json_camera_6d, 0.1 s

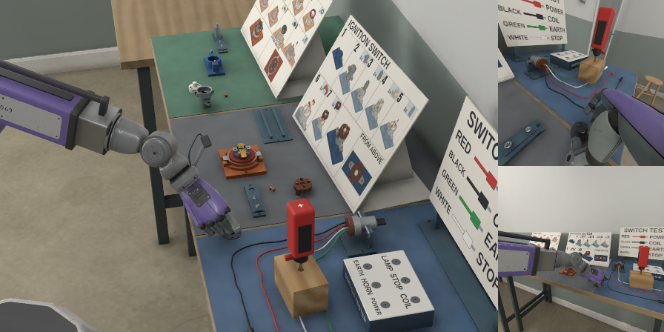R -34 128 1767, 44 58 68, 46 51 -73, 25, tips 16 17 106, 16 79 105, 6 36 87, -9 32 78, -18 32 70. Base. Camera 1153, -3 -81 -58
{"arm": {"position": [-0.034, 0.128, 1.767], "rotation": [0.767, -0.640, 0.044, 0.463, 0.505, -0.728], "gripper": 0.025, "thumb": [0.016, 0.017, 0.106], "index": [0.016, 0.079, 0.105], "middle": [0.006, 0.036, 0.087], "ring": [-0.009, 0.032, 0.078], "little": [-0.018, 0.032, 0.070]}, "base": [0.000, 0.000, 0.000]}

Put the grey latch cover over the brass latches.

{"arm": {"position": [-0.033, 0.132, 1.771], "rotation": [0.772, -0.634, 0.049, 0.464, 0.508, -0.726], "gripper": 0.025, "thumb": [0.016, 0.017, 0.106], "index": [0.016, 0.079, 0.105], "middle": [0.006, 0.036, 0.087], "ring": [-0.009, 0.031, 0.077], "little": [-0.018, 0.032, 0.071]}, "base": [0.000, 0.000, 0.000]}
